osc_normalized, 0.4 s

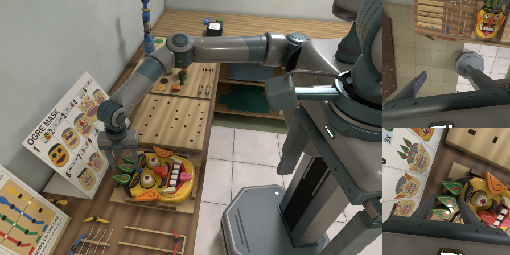R 732 -20 30, 0 -1 -100, -100 3 0, 72. L 376 436 468, 0 0 -100, 0 -100 0, 128. Base. Camera 564 604 795, -9 -73 -68, -99 11 2

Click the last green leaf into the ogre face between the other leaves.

[-0.062, 0.026, 0.052, 0.009, 0.003, 0.003, -0.14, -0.002, 0.001, 0.000, 0.000, 0.000, 0.000, -1.00, 0.000, 0.000, 0.000]
